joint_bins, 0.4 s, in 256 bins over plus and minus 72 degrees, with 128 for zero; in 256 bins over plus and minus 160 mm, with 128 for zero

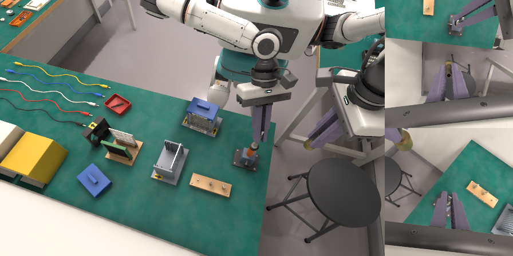R joints 126 14 -102 98 -81 66 -123, 496 48 189, 45 22 -87, 46 -89 1, 9. L joints 138 14 -128 57 -40 99 133, 520 159 284, 0 0 -100, -98 -21 0, 13. Torso joints 196. Base. Camera 816 -67 735, -48 -13 -87, -27 96 0

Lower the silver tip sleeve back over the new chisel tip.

127 128 127 129 126 127 130 1 128 128 128 128 128 128 128 1 128 128 128 128
